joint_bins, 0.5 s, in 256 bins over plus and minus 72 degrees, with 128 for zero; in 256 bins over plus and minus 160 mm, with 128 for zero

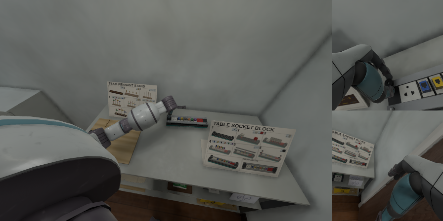R joints -56 51 130 138 117 -101 15, 151 -498 588, 0 0 -100, 100 0 0, 119, tips 21 -14 152, 30 130 154, 6 130 154. L joints 30 41 -25 106 9 -90 68, 660 386 67, 1 2 -100, -74 -67 -2, 5, tips 22 -38 153, 30 -75 155, 9 -53 89. Torso joints 546. Base. Head 34 44. Camera 125 46 729, 59 40 -70, 56 -83 0

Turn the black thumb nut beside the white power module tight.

128 128 128 128 128 128 128 255 128 128 128 128 128 128 128 128 128 125 135 128 129 139 144 112 0 129 127 128 128 128 128 128 128 124 128 128 128 128 128 128
